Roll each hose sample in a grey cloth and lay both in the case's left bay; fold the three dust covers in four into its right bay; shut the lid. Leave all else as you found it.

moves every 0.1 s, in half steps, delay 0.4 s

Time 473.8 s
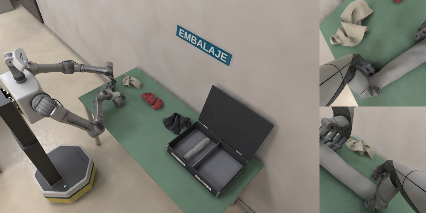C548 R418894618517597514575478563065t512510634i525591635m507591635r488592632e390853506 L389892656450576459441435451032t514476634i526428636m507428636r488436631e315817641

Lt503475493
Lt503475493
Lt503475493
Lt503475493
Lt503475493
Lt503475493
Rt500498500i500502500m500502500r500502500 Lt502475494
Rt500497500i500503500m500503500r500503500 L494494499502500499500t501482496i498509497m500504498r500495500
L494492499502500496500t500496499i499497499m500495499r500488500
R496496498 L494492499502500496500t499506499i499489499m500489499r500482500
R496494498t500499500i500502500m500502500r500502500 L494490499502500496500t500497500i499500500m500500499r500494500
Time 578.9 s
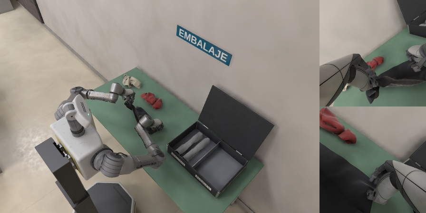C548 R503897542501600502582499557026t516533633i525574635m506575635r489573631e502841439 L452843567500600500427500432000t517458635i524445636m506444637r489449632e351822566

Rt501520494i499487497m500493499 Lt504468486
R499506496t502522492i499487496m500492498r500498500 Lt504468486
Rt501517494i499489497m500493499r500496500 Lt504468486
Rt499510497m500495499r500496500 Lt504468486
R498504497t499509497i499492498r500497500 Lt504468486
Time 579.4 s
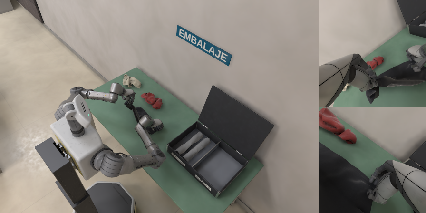C548 R503897542501600502582498557012t517541631i524568634m506570634r489570631e502842439 L452843567500600500427500432000t517458635i524445636m506444637r489449632e351822566

Rt500510496i499490497m500496499r500496500 Lt504468486
Rt500511496 Lt504468486
Rt500511496i499489497 Lt504468486
Rt500512495m500497500r500498500 Lt504468486
Rt500512494i499488496m500496499r500498500 Lt504468486
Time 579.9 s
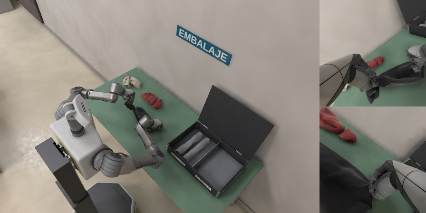C548 R503897542501600502582498557000t519549629i523564633m506563632r489565631e502842439 L452843567500600500427500432000t517458635i524445636m506444637r489449632e351822566

R500494497t500513494i499487496r500498500 Lt504468486
R500484497t500513494m500496499 Lt504468486
R502474496497500500500t500514494m500496499r500499500 Lt504468486
R501466494t501515494i499487495m500495499r500498500 Lt504468486
R499470496498500501500t501515494i499486495 Lt504468486
R499484496t501515493m500495498r500498500 Lt504468486
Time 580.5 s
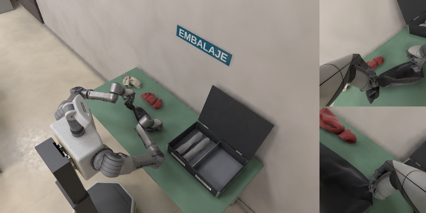C548 R503897541500600501582499557000t519549630i524563634m506561633r489561631e503841439 L452843567500600500427500432000t517458635i524445636m506444637r489449632e351822566

Rt501516493i498485495m500495498 Lt504468486
Rt501516493r500499500 Lt504468486
Rt501516493m500494498r500499500 Lt504468486
Rt501517492i498484494r500499500 Lt504468486
Rt501517492r500499500 Lt504468486
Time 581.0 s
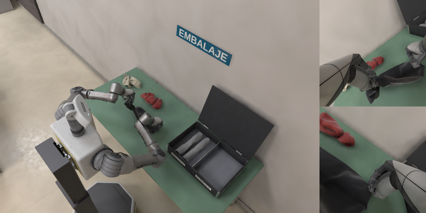C548 R504891541500600500582500557000t519549630i525563635m506560634r489559631e504840439 L452843567500600500427500432000t517458635i524445636m506444637r489449632e351822566

Rt501518492m500494497r500499500 Lt504468486
Rt501518492r500499500 Lt504468486
Rt501518492 Lt504468486
Rt501518491m500493497r500499500 Lt504468486
R499492498t501518491i498483493 L496506498t504468486
R498480501t501518491 L489524495t504468486
R497470502t501518491 L483538493t504468486
R496468501t501518491 L480542492t504468486
R496468501t501518491 L481544494t504468486
R498468501t501518491e508482511 L481544494t504468486
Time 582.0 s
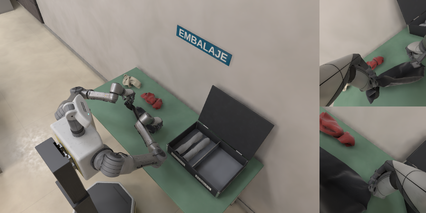C548 R503890541500600500582500557000t519549631i525562635m506560634r489556631e504839440 L452844567500600500427500432000t517458635i524445636m506444637r489449632e349823565

R498468501t501518491 L481544494t504468486
R496468501t501518491 L481544494t504468486
R496468501t501518491 L481542494t504468486
R496468501t501518491 L481542494t504468486
R496468501t501518491 L481544494t504468486
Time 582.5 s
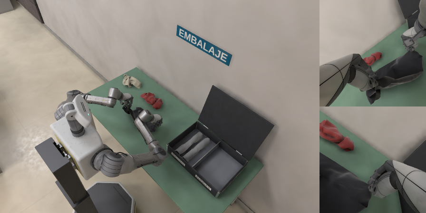C548 R503882542500600500582500557000t519549631i525562635m507559634r489556631e506836442 L446856566500600500427500432000t517458635i524445636m506444637r489449632e342829560

R497468502t501518491 L481544494t504468486
R497468502t501518491 L483542493t504468486
R496468501t501518491 L481542491t504468486
R497474500t501518491 L484536494502502499500t504468486
R499486498t501518491 L492516496t504468486
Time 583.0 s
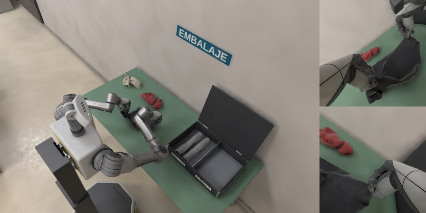C548 R501873543500600500582500557000t519549631i525562635m507559634r489556631e507833444 L441869565500600499427500432000t517458635i524445636m506444637r489449632e334834555

Rt501518491 Lt504468486
Rt501518491 Lt504468486
Rt501518491 Lt504468486
Rt501518491 Lt504468486
Rt501518491 Lt504468486
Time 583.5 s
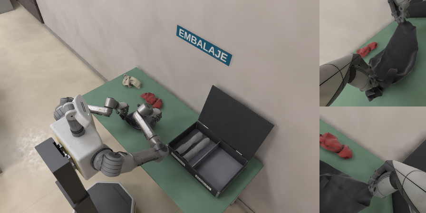C548 R501868544500600500582500557000t519549631i525562635m507559634r489556631e507831445 L438878564500600500426500432000t517458635i524445636m506444637r489449632e330836551

Rt501518491 Lt504468486
Rt501518491 Lt504468486
Rt501518491 L499498498t503474489i497514494m500510494r500497500
Rt501518491 Lt501491496i500499499m500498497r500491500
Rt501518491 L497498500t499507499i501488500m500486500r500487500
Rt501518491 L497496500t498512499i501485500m500485499r500483501
Rt501518491 L496496498t498515500i501485499m500488499r500488500
Rt501518491 L496496498501498502500t499508500i500493499m500496498
